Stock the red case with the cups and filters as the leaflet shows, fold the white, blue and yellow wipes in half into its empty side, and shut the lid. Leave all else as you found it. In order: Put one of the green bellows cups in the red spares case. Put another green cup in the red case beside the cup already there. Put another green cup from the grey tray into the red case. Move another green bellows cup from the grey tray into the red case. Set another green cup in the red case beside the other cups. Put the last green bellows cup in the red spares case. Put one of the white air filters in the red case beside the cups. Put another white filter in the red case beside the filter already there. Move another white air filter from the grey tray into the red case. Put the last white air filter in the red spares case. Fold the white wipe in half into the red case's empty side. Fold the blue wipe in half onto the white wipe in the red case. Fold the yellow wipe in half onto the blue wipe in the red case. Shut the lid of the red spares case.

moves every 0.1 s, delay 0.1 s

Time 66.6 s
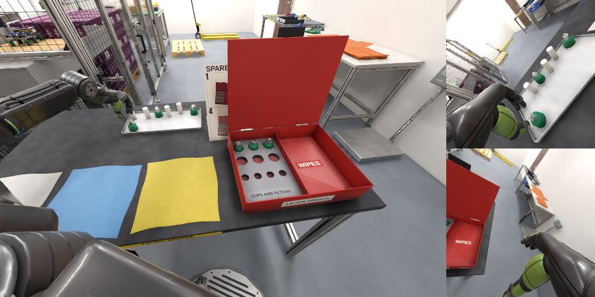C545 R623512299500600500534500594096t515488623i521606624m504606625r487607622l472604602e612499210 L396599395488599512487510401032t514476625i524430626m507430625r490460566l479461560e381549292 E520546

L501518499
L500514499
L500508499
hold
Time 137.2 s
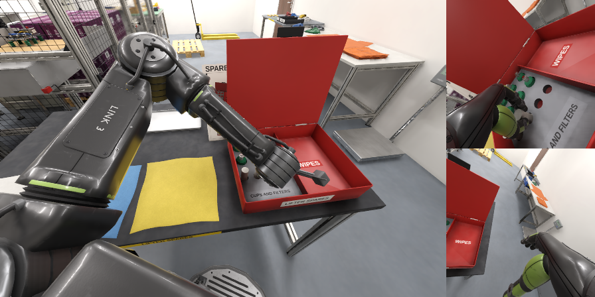C545 R623512299500600500534500594096t515488623i521606624m504606625r487607622l472604602e611499210 L529607328489598514476511404014t514469624i524444625m507437625r490457556l478459551e466526325 E520546

Lt500504500i500495500m500496500
Lt500510500i500487500m500490500r500501502l500501501
Lt500511500i500484500m500489499r500500504l501503503
Lt501506500m500493499r500501503l500502505
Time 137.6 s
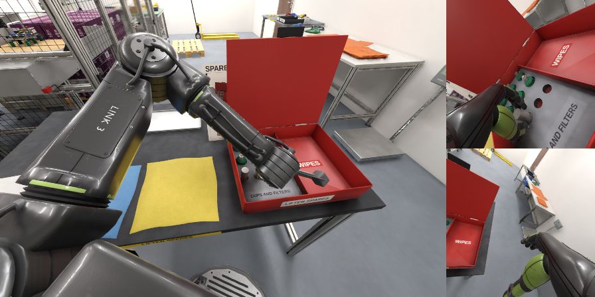C545 R623512299500600500534500594096t515488623i521606624m504606625r487607622l472604602e611499210 L529607328489598513475510404029t514477624i524436625m507430626r490458557l478459552e466527325 E520546

Lm500498500r500502506l500501503
Ll500500502
L499499500r500500503l501500502
Lr500500502
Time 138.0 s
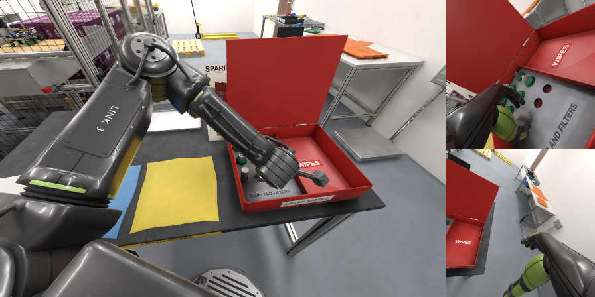C545 R623512299500600500534500594096t515488623i521606624m504606625r487607622l472604602e611499210 L529607327489598513475510404039t515480624i524426625m507426625r490460563l478461556e466527325 E520546

Lr500500502l500500502
Ll500500502
Lr500500501
Ll500500502
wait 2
L499490499
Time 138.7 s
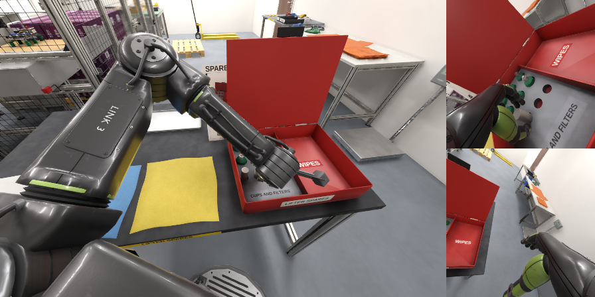C545 R623512299500600500534500594096t515488623i521606624m504606625r487607622l472604602e611499210 L529607328489598513475510404039t515480624i524426625m507426625r490459566l478461560e466527325 E520546

L498480498
L496470499
L492465499
L481466500500499500500e477478494
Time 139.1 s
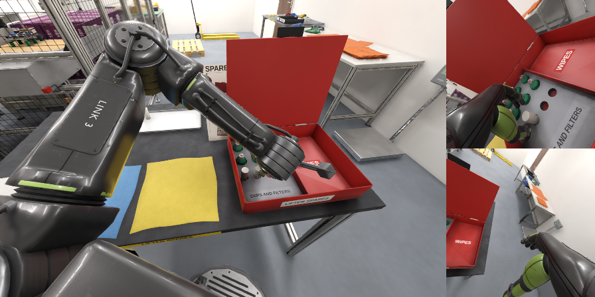C545 R623512299500600500534500594096t515488623i521606624m504606625r487607622l472604602e611499210 L528598327489598514475511404039t515480624i524426625m507426625r490459566l478461560e464523324 E520546

L469471502500497500500
L460480506500496500500
L454489509500496500500
L452494512500496500500e452499495
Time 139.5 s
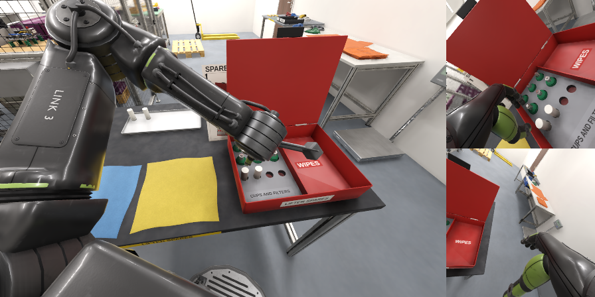C545 R623513299500600500534500594096t515488623i521606624m504606625r487607622l472604602e611499210 L515588329489599513480511403039t515480624i524426625m507426625r490459566l478461560e450516323 E520546

L453495513500496501500e451501493
L454496514500496501500e450505491
L454498515500496500500e450509488
L454499515500497500500e449512485
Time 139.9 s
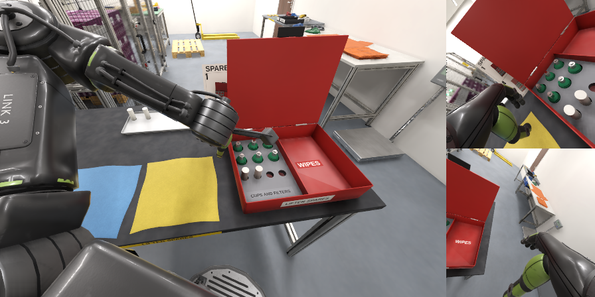C545 R623512299500600500534500594096t515488623i521606624m504606625r487607622l472604602e611499210 L495586335488599512485510402039t515480624i524426625m507426625r490459566l478461560e428516320 E520546

L453499516500497501500e449516482
L453499516500497501500e451519479
L454499516501497500500e452521475
L454499517501497500500
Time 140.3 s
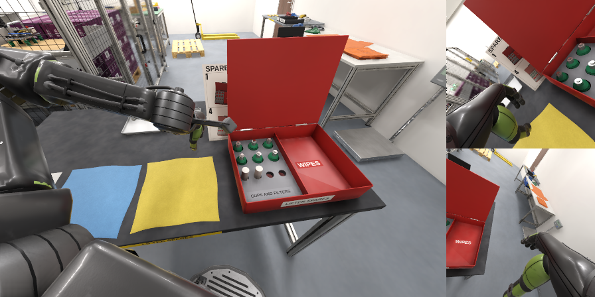C545 R623512299500600500534500594096t515488623i521606624m504606625r487607622l472604602e611499210 L475586342487599511489510401039t515480624i524426625m507426625r490459566l478461560e406523312 E520546

L455500517
L456500519500498501500
L456500520500497501500
L457499521500497500500
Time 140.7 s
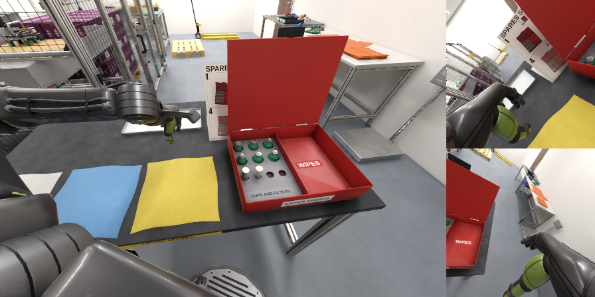C545 R623512299500600500534500594096t515488623i521606624m504606625r487607622l472604602e611499210 L456586350487599511492510401039t515480624i524426625m507426625r490459566l478461560e388535300 E520546

L458499523500497500500
L460500525
L461501526501498501500
L463500529501497500500
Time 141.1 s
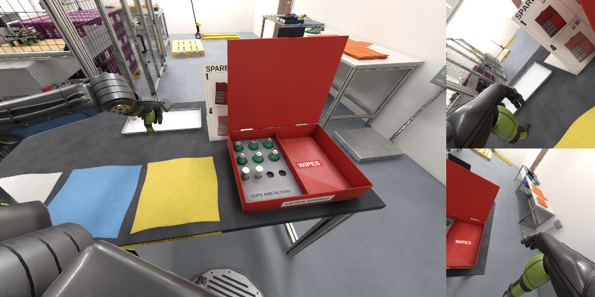C545 R623512299500600500534500594096t515488623i521606624m504606625r487607622l472604602e611499210 L438587361487599510496510401039t515480624i524426625m507426625r490459566l478461560e380546290 E520546

L466500532
L469501536500498500500
L472502538500498501500
L475503539501498501500
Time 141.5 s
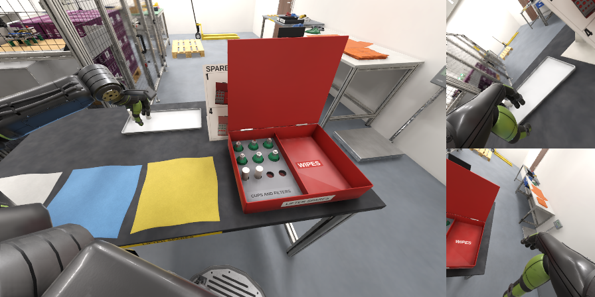C545 R623512299500600500534500594096t515488623i521606624m504606625r487607622l472604602e612499210 L424587375487599510499510400039t515480624i524426625m507426625r490459566l478461560e379548288 E520546

L477503540501498500500
L479504541501498500500
L481505542501498500500
L484506542
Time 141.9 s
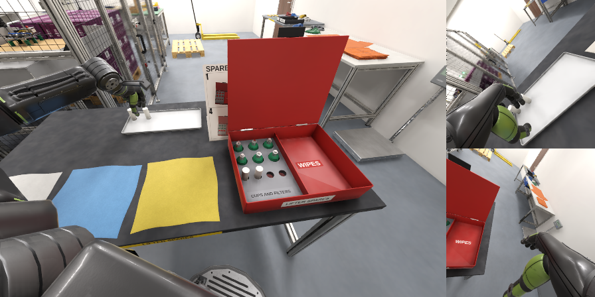C545 R623512299500600500534500594096t515488623i521606624m504606625r487607622l472604602e611499210 L413590393486599509502510400039t515480624i524426625m507426625r490459566l478461560e384544295 E520546

L486505542501499500500
L489504537501499500500
L493504532501499500500
L496503524
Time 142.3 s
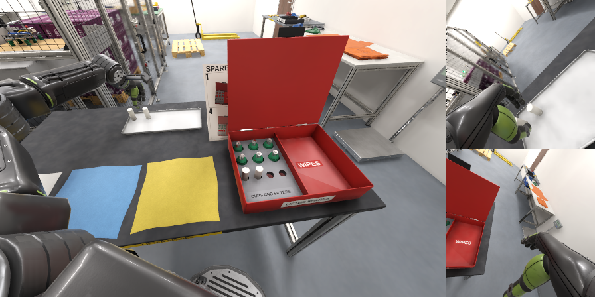C545 R623512299500600500534500594096t515488623i521606624m504606625r487607622l472604602e611499209 L406592410486599509504510401039t515480624i524426625m507426625r490459566l478461560e393541307 E520546

L498501517
L500500509
L501499502
L501498499500499500500
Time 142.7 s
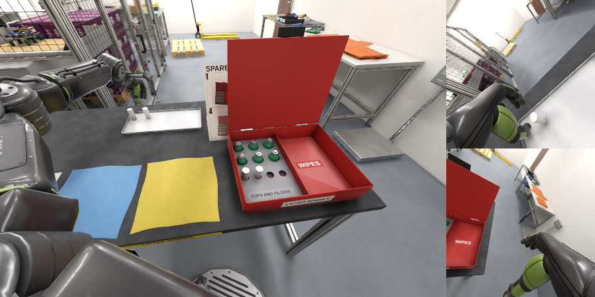C545 R623512299500600500534500594096t515488623i521606624m504606625r487607622l472604602e611499209 L405594417486598510504510401039t515480624i524426625m507426625r490459566l478461560e400542313 E520546

hold
hold
hold
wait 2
L502498498
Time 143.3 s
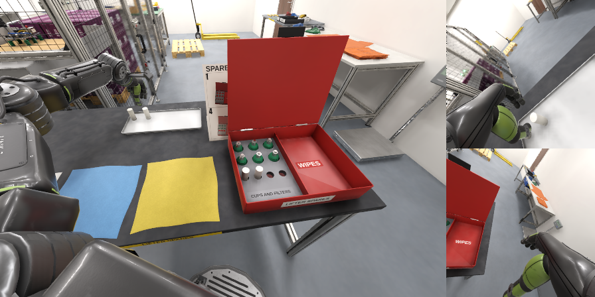C545 R623512299500600500534500594096t515488623i521606624m504606625r487607622l472604602e611499209 L405593417486599509505510401039t515480624i524426625m507426625r490459566l478461560e401542313 E520546

hold
hold
hold
L499505500t500501500i500498500m500499500
L499511501
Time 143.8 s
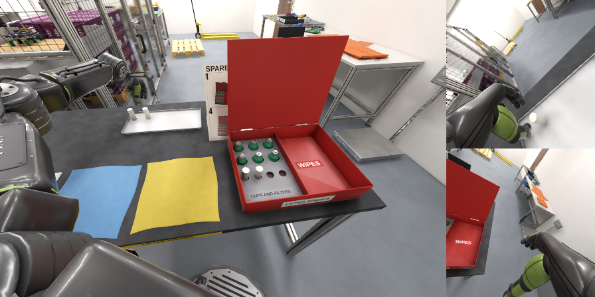C545 R623512299500600500534500594096t515488623i521606624m504606625r487607622l472604602e611499209 L406593417486599509505510401039t515480624i524426625m507426625r490459566l478461560e401541313 E520546

L500515501
L500516500
L500516499
L500515499
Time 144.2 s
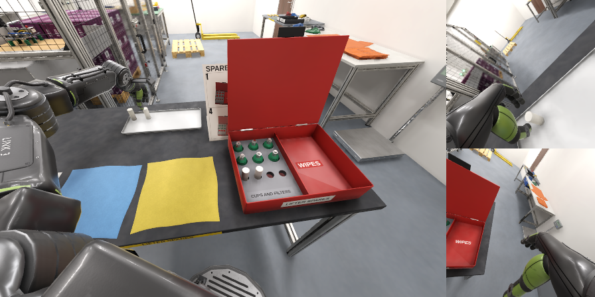C545 R623512299500600500534500594096t515488623i521606624m504606625r487607622l472604602e611499209 L405600417485599509505510401041t515481624i524424625m507425625r490459566l478461560e401544314 E520546

L500513499e503501502
L500510499e502501501
hold
L500501499
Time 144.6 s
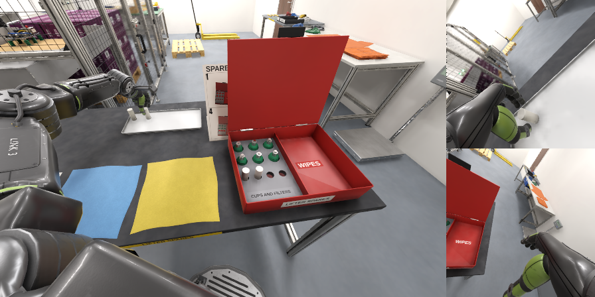C545 R623512299500600500534500594096t515488623i521606624m504606625r487607622l472604602e611499209 L405606417486599509505510401042t515481624i524424625m507425625r490459566l478461560e402546315 E520546

hold
hold
Lt500496500i500504500m500505500
hold
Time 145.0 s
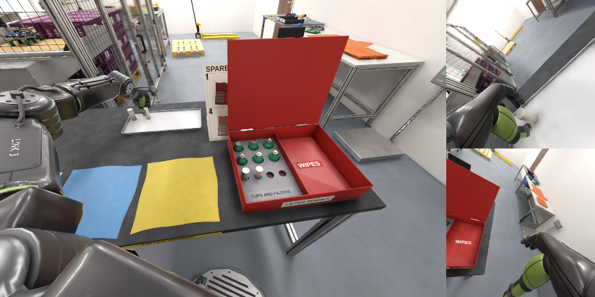C545 R623513299500600500534500594096t515488623i521606624m504606625r487607622l472604602e611499209 L405607418486599509505510401041t515481624i524424625m507425625r490459566l478461560e402546315 E520546

Lt500496500i500504500m500505500
Lt500497500i500504500m500505500
Lt500497500i500504500m500505500
Li500504500m500505500
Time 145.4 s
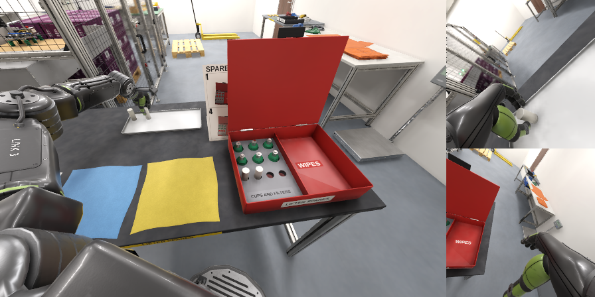C545 R623513299500600500534500594096t515488623i521606624m504606625r487607622l472604602e611499209 L405607418486599509505510401030t515476624i524430625m507432625r490459566l478461560e402546315 E520546

Lt500497500i500504500m500505500
Lt500497500i500504500m500505500
Li500504500m500505500
Lt500503500i500504500m500505500
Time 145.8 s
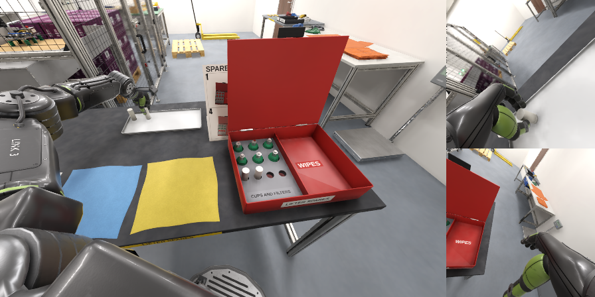C545 R623513299500600500534500594096t515488623i521606624m504606625r487607622l472604602e611499209 L405607418486599509505510401022t515473624i524435625m507438626r490459566l478461560e402546315 E520546

Li500504500m500501499
Li500504500
Li500504500m500499500
Li500504500
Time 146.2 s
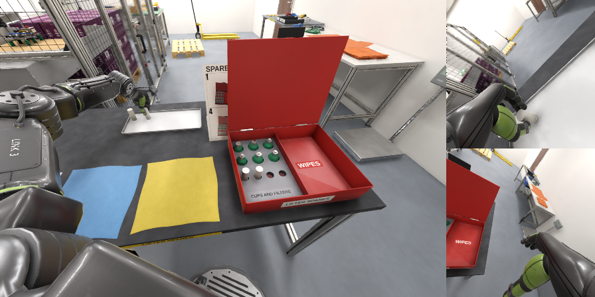C545 R623513299500600500534500594096t515488623i521606624m504606625r487607622l472604602e611499209 L405607418486599509505510401021t515476624i524440625m507440625r490459566l478461560e402546315 E520546

Li500505500
Li500505500
Li500505500
Lt500497500i500501499m500501499
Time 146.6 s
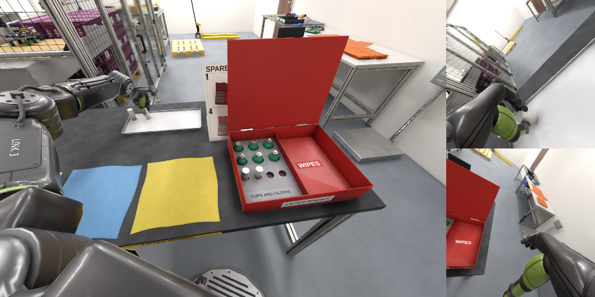C545 R623513299500600500534500594096t515488623i521606624m504606625r487607622l472604602e611499209 L405607418486599509505510401020t515477624i524445626m507440625r490459566l478461560e402546315 E520546

Lt500492499i499502499m499503499r500500499l501500498
Lt500492499i499502499m499504499r500500497
Ll501500497
Lt500494499m500505498r500500497l501500497
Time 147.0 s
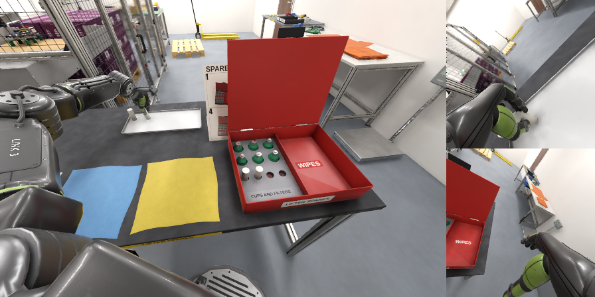C545 R623513299500600500534500594096t515488623i521606624m504606625r487607622l472604602e611499209 L405607418486599509505510401015t515473624i523447625m506440625r490459564l479461558e402546315 E520546

Lt500493499i499502499m500506498r500500497
Lt500491498i499503499r500500497l500500498
Lm500506498r500500497l500500498
L500497499t500489498i500504499m500507498l500499498
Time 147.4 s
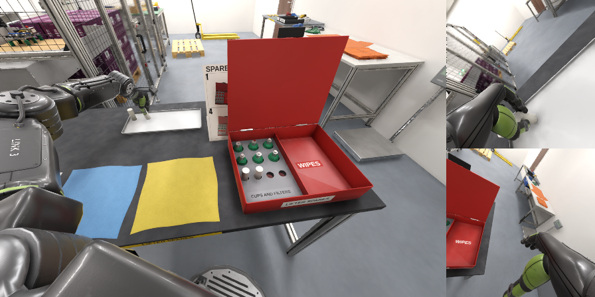C545 R623513299500600500534500594096t515488623i521606624m504606625r487607622l472604602e611499209 L405607418486599509505510401014t515473624i523448625m506441625r490460560l479461555e402546315 E520546

L500489498i500505499m500508497r500499497l500499498
L501479498l500499498
L501470498t500488497l500499498
L501465496i499502499m499509496r499499499
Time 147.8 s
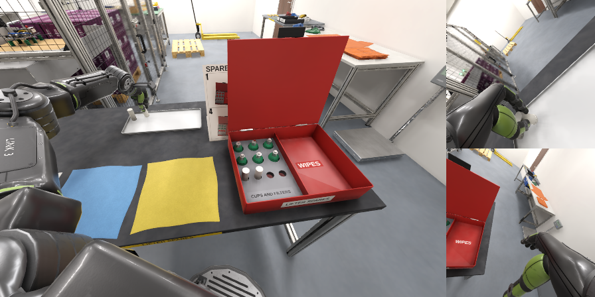C545 R623513299500600500534500594096t515488623i521606624m504606625r487607622l472604602e612499209 L405601417486598509505510401012t516473624i524450625m507441626r490459557l479460552e401545314 E520546

L504464486
L507469474500501500500
L511478463t500487497i499503499r500499499l500499499e474492473
L513486456500501500500t500486496i499504498m500510495
